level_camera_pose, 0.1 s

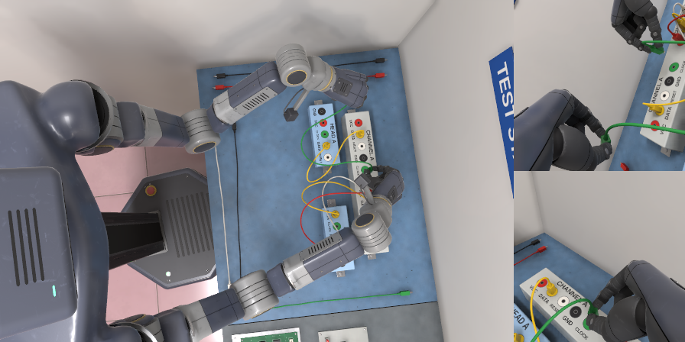R 300 1050 114, -20 88 43, 90 0 43, 0, tips 16 36 125, 16 57 125, 7 45 63, -10 43 56, -22 42 51. L 239 991 296, 34 91 24, -86 20 47, 0, tips 15 -36 124, 16 -58 125, 7 -45 63, -10 -43 56, -22 -42 51. Base. Camera 2012, 0 99 11, 100 0 0
R575762279480588543590500543000t500500500i500500500m500500500r500500500l500500500 L560748324534591524414520547000t500500500i500500500m500500500r500500500l500500500 B500500500

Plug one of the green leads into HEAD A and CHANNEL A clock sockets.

R577770280477583550590498544000t501514495i503486495r499499501 L567747324535592516417523551000t502486495i502513495l501500501
